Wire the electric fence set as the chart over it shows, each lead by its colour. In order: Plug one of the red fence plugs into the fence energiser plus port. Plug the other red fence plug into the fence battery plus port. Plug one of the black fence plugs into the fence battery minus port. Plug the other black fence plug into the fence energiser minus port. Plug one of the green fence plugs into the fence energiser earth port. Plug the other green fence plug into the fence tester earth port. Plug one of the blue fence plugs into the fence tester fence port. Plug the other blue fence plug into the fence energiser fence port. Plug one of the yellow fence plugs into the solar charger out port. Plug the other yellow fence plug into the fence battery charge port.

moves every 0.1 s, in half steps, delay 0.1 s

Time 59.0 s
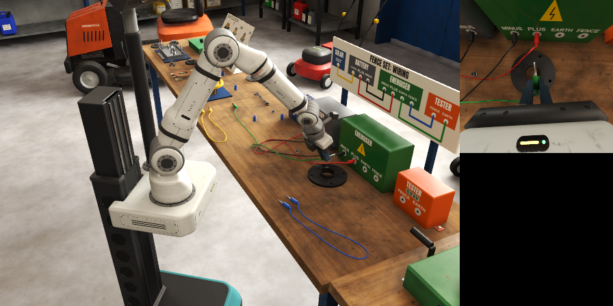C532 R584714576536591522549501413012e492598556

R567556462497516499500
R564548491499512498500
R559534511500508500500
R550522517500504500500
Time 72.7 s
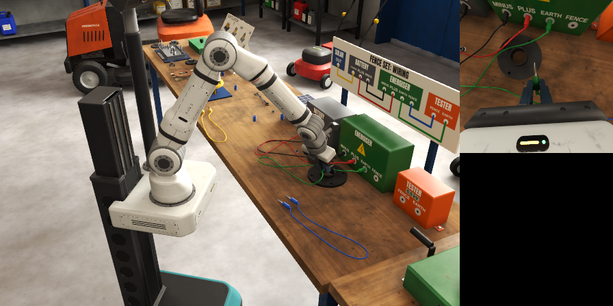C532 R581714557533590528563501423013e493598546

R574512388498516501500
R574512388500516500500
R574512388499516498500
R574514390499516498500
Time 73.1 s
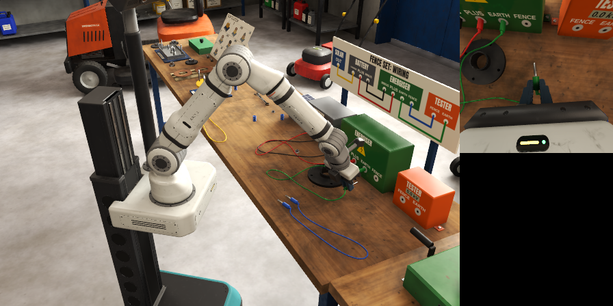C532 R596716534535590524554501416013e504606536

R574514394499516498500
R574516403499516498500
R575520417499514498500
R572528452498512501500
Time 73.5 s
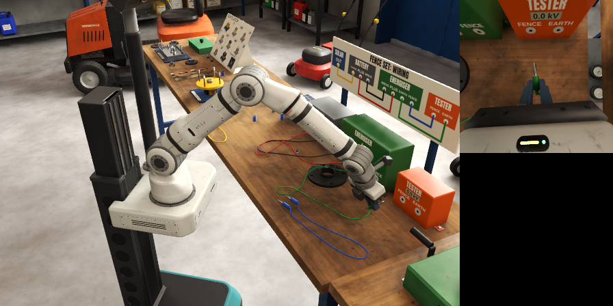C532 R612719512538590520545501411013e514618526

R569534485500508500500
R558530510499506498500
R548520517
R536508517499502498500
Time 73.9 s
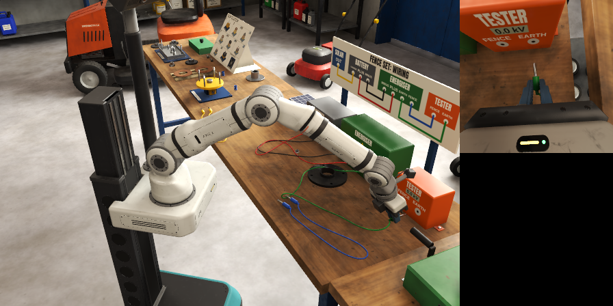C532 R625726506539590517539501408013e523631523

R525502512
hold
hold
R500498500
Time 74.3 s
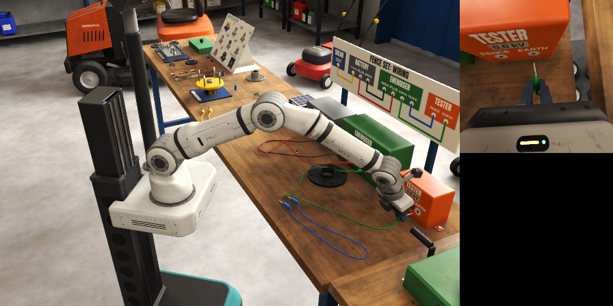C532 R631727509540590516538500408013e526636524

hold
R503500501
R508498504
R515498507498500501500
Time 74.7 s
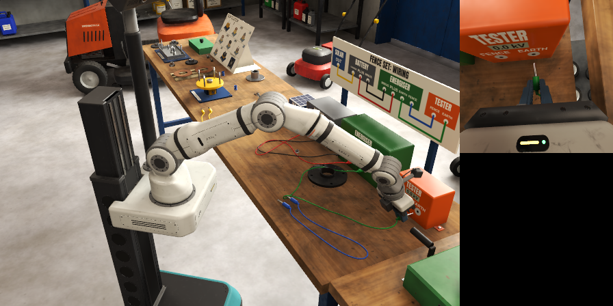C532 R631727509540590516538500408013e526636524

R520500508
R520502508
R517500507
R520498508
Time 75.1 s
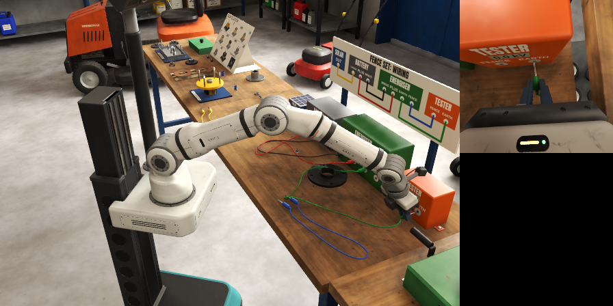C532 R635727511539591516538499408013e528639525

R520500510
R527502512
R527500512
R530500513
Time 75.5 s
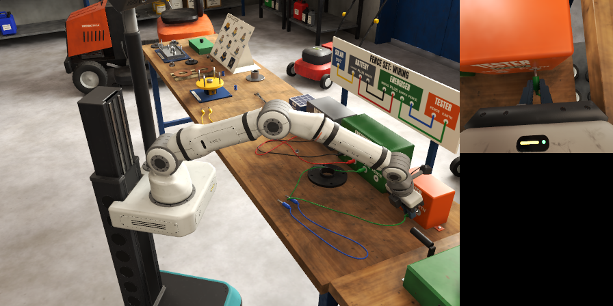C532 R639726512539591516538500408013e531643526

R530500513
R532502514
hold
hold
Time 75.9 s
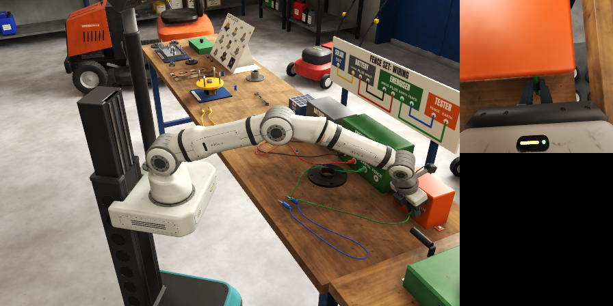C532 R642726513538591515538500408013e533649527

hold
R508502504
R500502500
R497500499
